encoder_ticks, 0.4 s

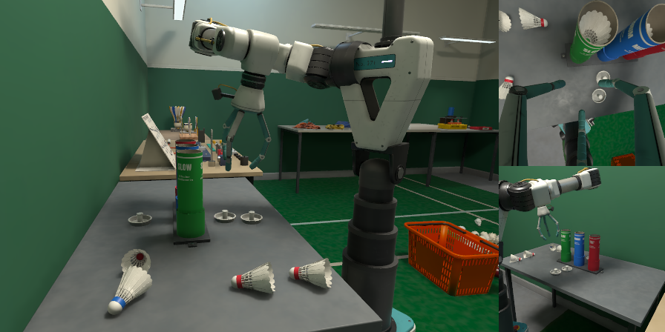R joints 115 47 -111 125 -88 90 45, 385 -193 214, 6 -24 -97, -86 -51 7, 77, tips 0 -45 199, 39 22 199, -39 22 199. Torso joints 317. Base. Camera 876 490 374, -61 -77 -20, -79 62 2
3354,2582,784,3476,1046,3073,2556,77,0,-45,199,39,22,199,-39,22,199,317,0,0,2048

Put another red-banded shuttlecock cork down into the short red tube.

3288,2290,791,3390,1028,3059,2636,77,0,-45,199,39,22,199,-39,23,199,313,0,0,2048
